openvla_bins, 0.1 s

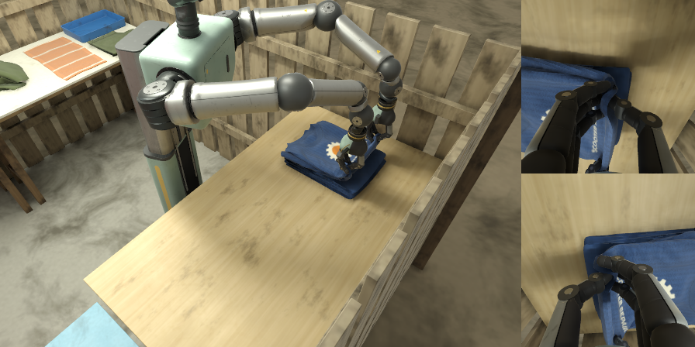R 320 -23 1314, 1 69 72, -77 -46 45, 0, tips 0 -2 141, 23 -6 140, 0 15 149, -23 5 145. L 455 -141 1420, 2 69 72, 76 45 -46, 4, tips 0 8 142, 23 -5 144, 0 -14 147, -23 -6 145. Base. Camera 1056, -2 -69 -72

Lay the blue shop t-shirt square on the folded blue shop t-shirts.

129 130 129 128 128 128 0 128 128 128 128 128 128 128 128 128 128 128 128 129 130 130 128 128 128 0 128 128 128 128 128 128 128 128 128 128 128 128 128 128 128
